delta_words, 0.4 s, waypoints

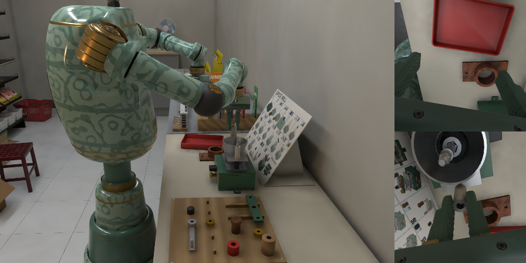R 135 418 1193, 1 100 0, -100 1 -4, 17. L 0 390 1466, 0 100 0, 98 0 -21, 98. Base. Camera 1431, 0 34 94, 100 0 0

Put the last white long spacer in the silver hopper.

R down 32 tipaway 0 close 17 L right 0
